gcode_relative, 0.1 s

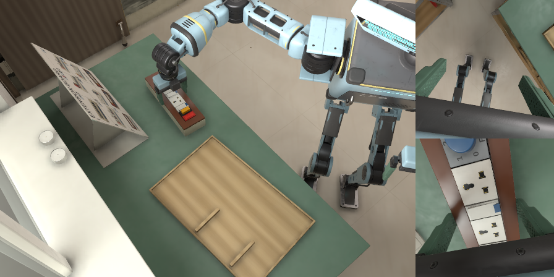R 169 -737 57, 0 -1 -100, -72 69 0, 89. L 462 17 259, 0 0 -100, 0 -100 0, 110. Base. Camera 1002 -358 1204, -50 -16 -85, -23 97 -4

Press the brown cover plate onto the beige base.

T1 G91 G1 X0.0 Y0.0 Z3.0 A0.0 B0.0 C0.0 S79.2
